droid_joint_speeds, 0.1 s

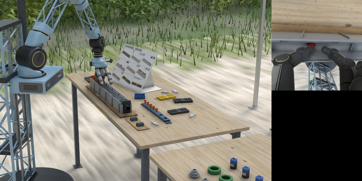R joints -59 32 0 122 -13 28 128, 361 446 76, 8 -7 -99, 53 -84 10, 19, tips 0 -20 173, 30 125 156, 0 22 178, -30 123 158. Torso joints 503. Base. Camera 1033 -2410 925, -14 94 -30, 99 15 0

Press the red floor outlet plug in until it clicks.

[-0.02, -0.04, -0.02, 0.05, 0.00, -0.03, 0.01, 0.78, 0.000, -0.009, 0.003, 0.000, 0.000, 0.000, 0.000, 0.000, 0.000, 0.000, 0.000, 0.000, 0.000, 0.000, 0.000, 0.00]
